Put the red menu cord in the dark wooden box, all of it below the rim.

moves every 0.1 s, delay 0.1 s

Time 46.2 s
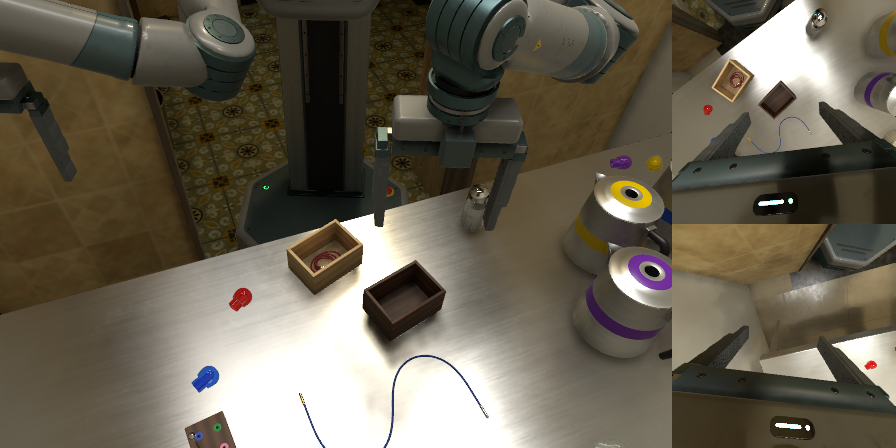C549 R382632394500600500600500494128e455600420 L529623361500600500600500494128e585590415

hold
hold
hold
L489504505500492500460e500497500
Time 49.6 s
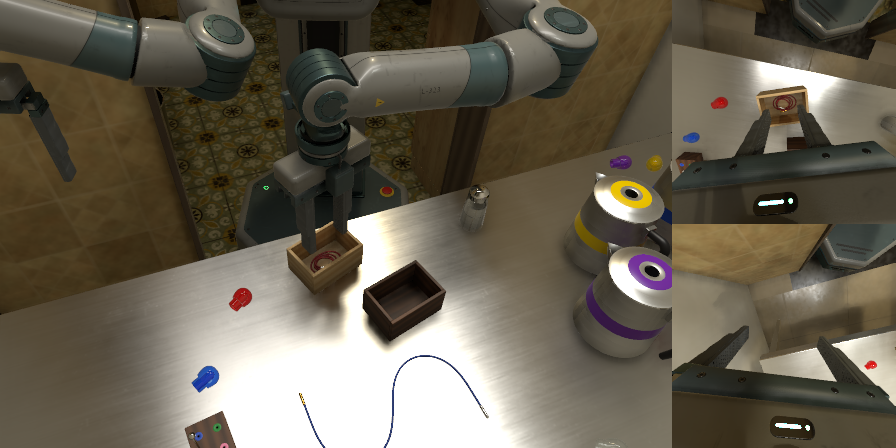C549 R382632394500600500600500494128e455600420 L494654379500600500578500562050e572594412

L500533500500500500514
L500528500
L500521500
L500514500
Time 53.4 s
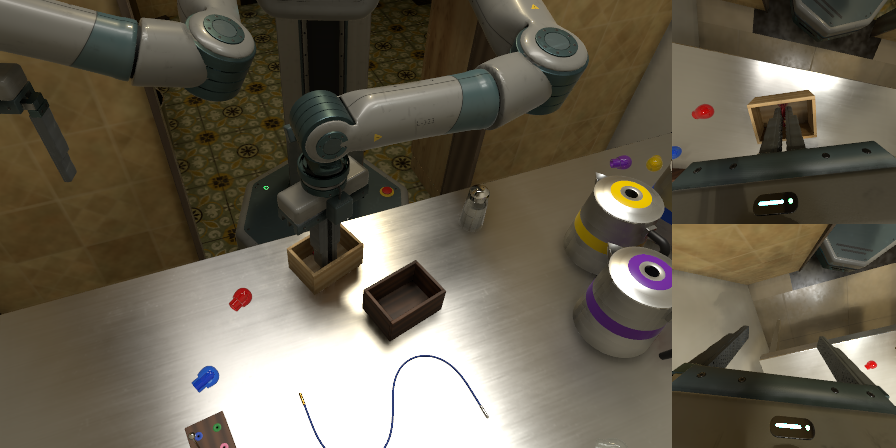C549 R382632394500600500600500494128e455600420 L494665379500600500578500562007e572600413

L504443497
L510443493501500500500e504464497
L522453485
L533466476
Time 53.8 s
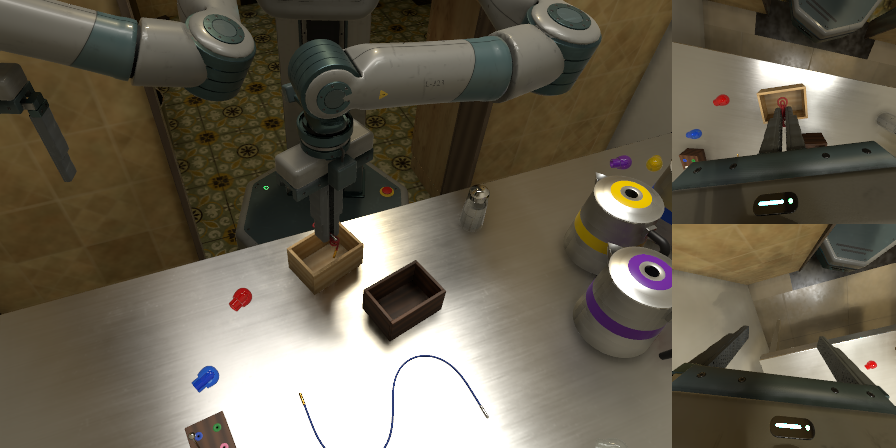C549 R382632394500600500600500494128e455600420 L495647378500600500578500562007e572591411

L542481470
L547492466
L550498464
L549501465
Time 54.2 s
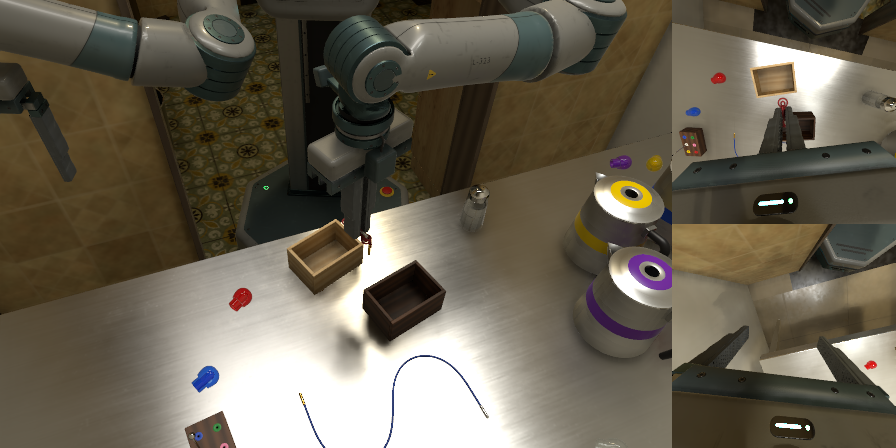C549 R382632394500600500600500494128e455600420 L507638369500600501578500562007e579585413

L540505472
L528510480
L515513489
L506512494
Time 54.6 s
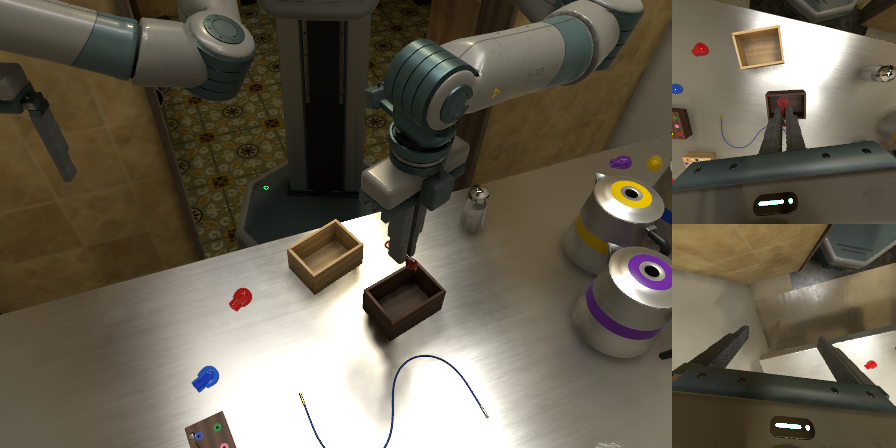C549 R382632394500600500600500494128e455600420 L521639359499600501578500562007e584585414

L502508498
hold
hold
hold
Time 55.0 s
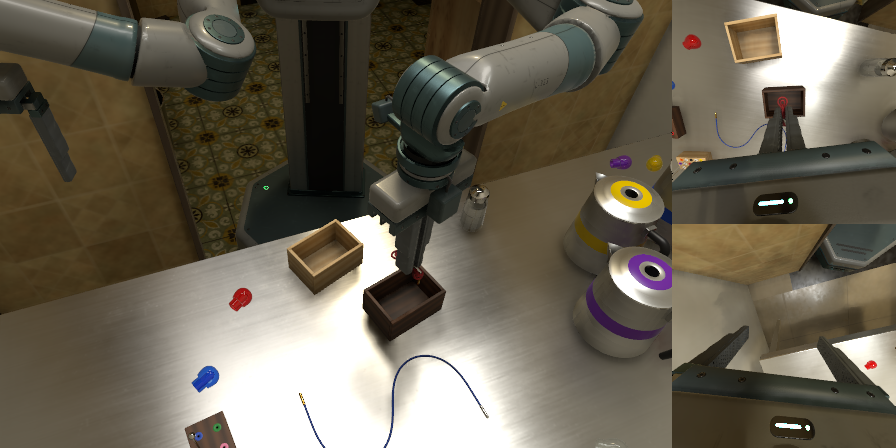C549 R382632394500600500600500494128e455600420 L523642358500600500578500562007e585586414

hold
L500512499
L500523499e501509501
L501535499e502515502
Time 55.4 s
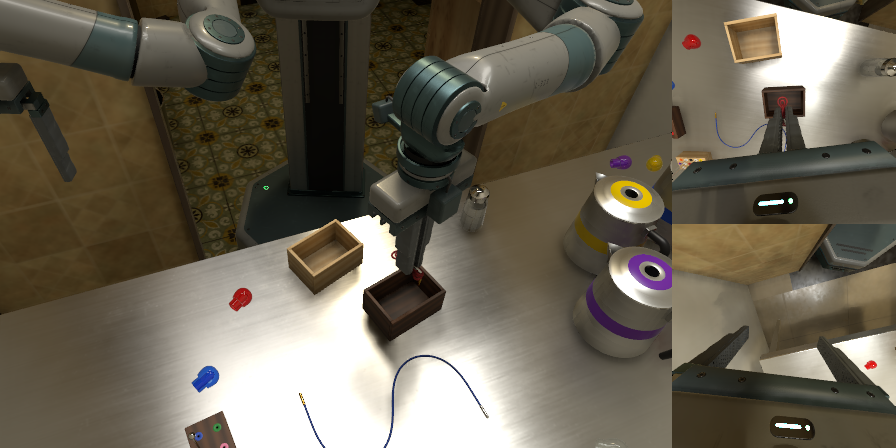C549 R382632394500600500600500494128e455600420 L523643358500600500578500562007e585587414

L500541499
L500544500
L500544500
L500538500
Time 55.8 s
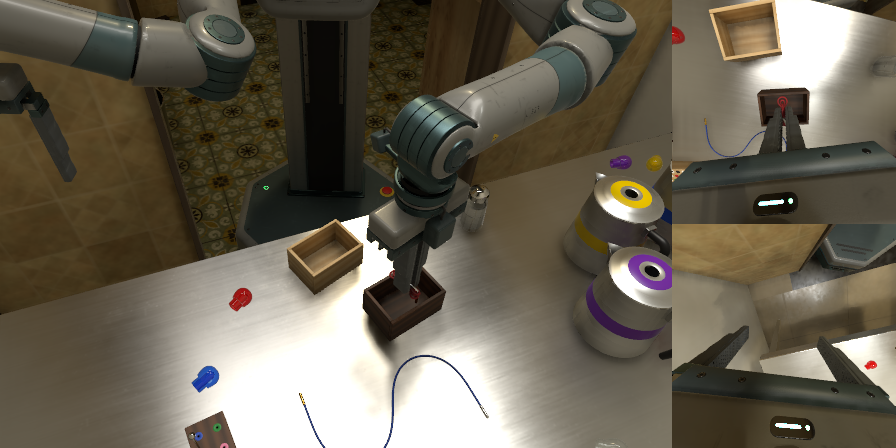C549 R382632394500600500600500494128e455600420 L523655358500600501578500562007e585593415

L500530500
L500519500
hold
hold
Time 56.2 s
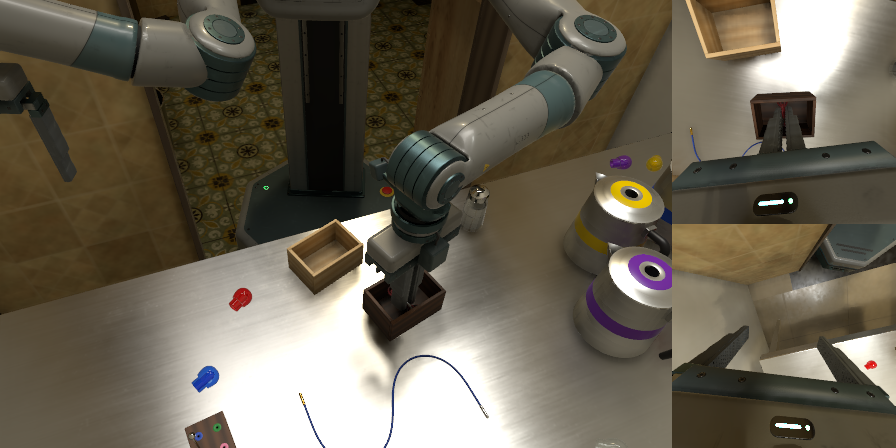C549 R382632394500600500600500494128e455600420 L523666358500600501578500562007e584599416

hold
hold
L500500499500500500527
hold
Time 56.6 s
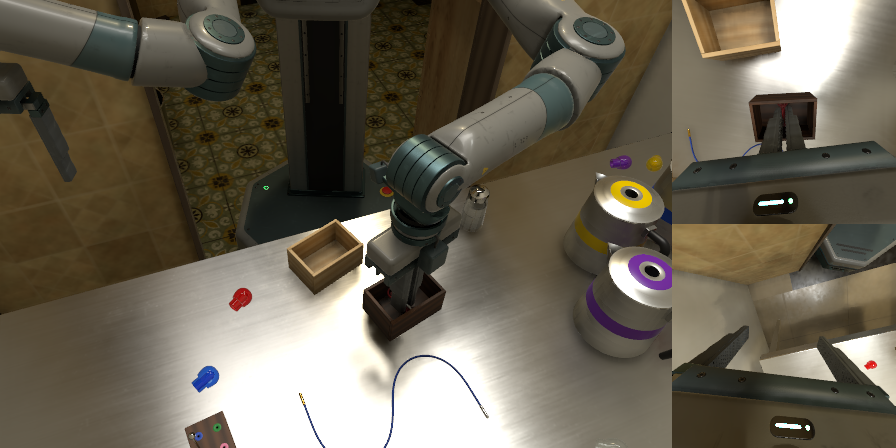C549 R382632394500600500600500494128e455600420 L523667358500600500578500562007e585599416

hold
L499501500
L499497500
L499490500
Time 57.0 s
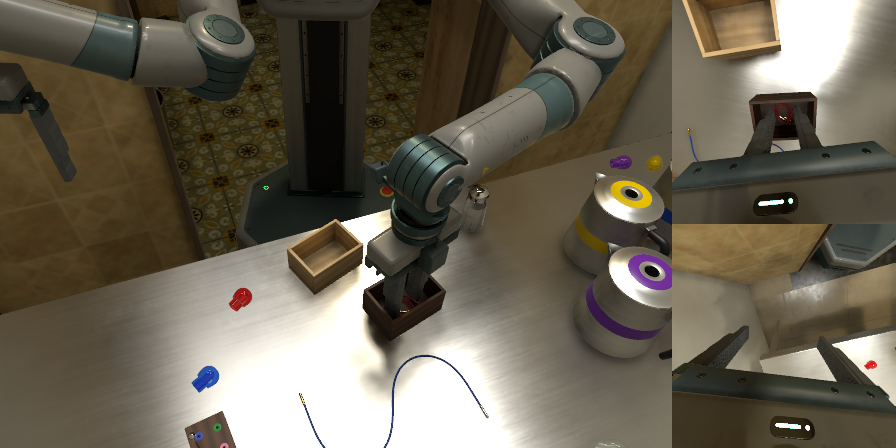C549 R382632394500600500600500494128e455600420 L523666358500600500578500562034e584599416

L500478500
L500465500e503478498
L500456500
L500450500
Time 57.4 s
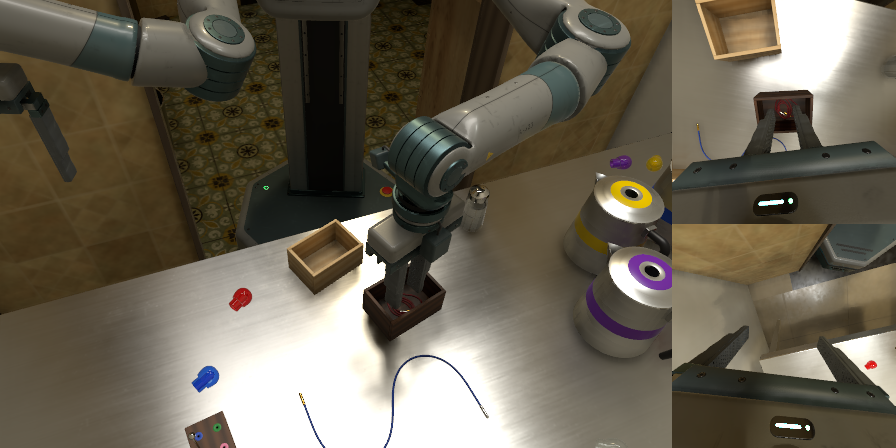C549 R382632394500600500600500494128e455600420 L523659358500600500578500562034e585596415

L500454500
L500462500
L500475499
hold
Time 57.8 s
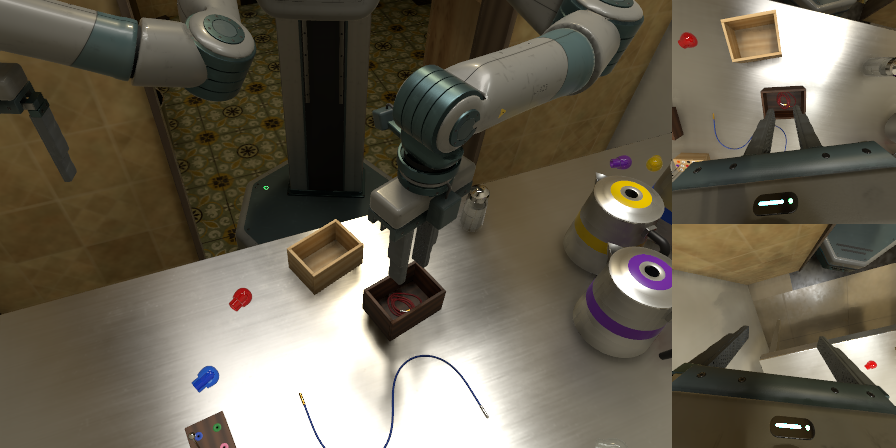C549 R382632394500600500600500494128e455600420 L523644358500600500578500562034e585587415

L500495499
hold
L499500500
hold
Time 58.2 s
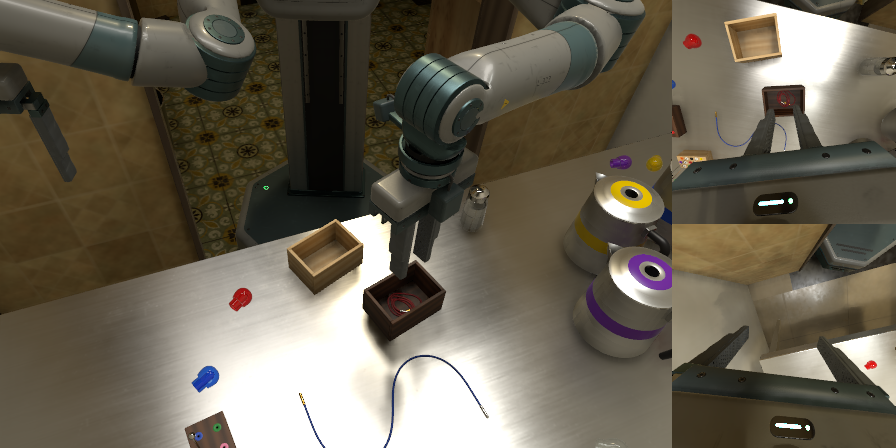C549 R382632394500600500600500494128e455600420 L523641358500600500578500562034e585586414

hold
L500501500
hold
hold
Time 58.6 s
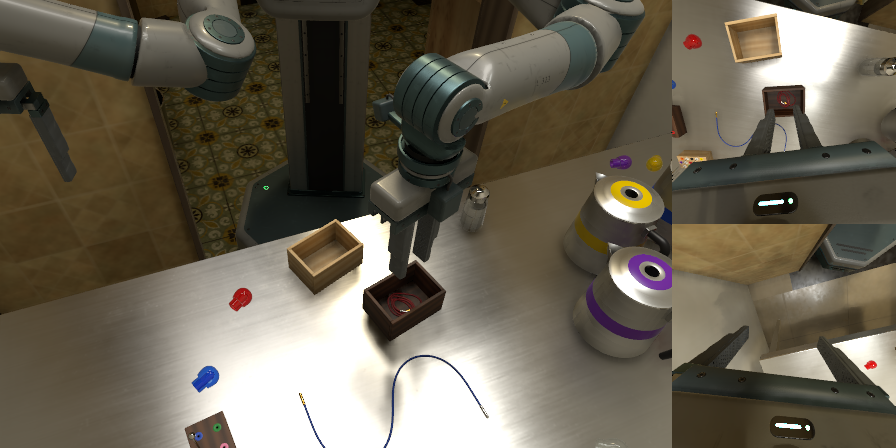C549 R382632394500600500600500494128e455600420 L523642358500600500578500562034e585586414

hold
hold
hold
hold
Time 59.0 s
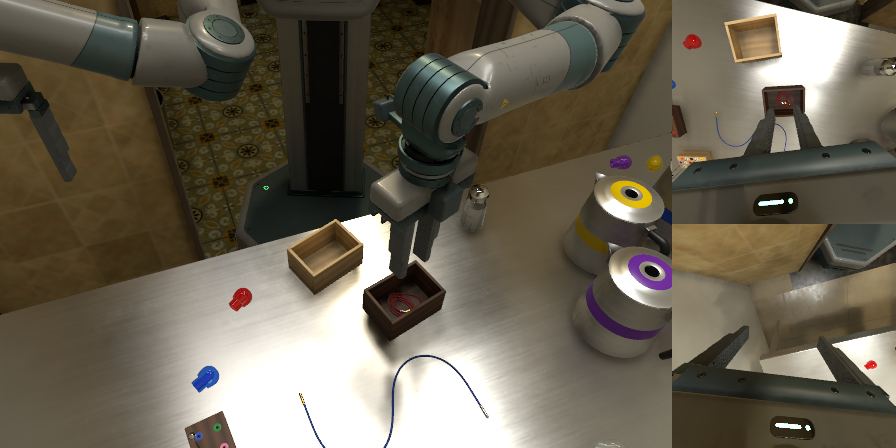C549 R382632394500600500600500494128e455600420 L523642358500600500578500562034e585586414

done
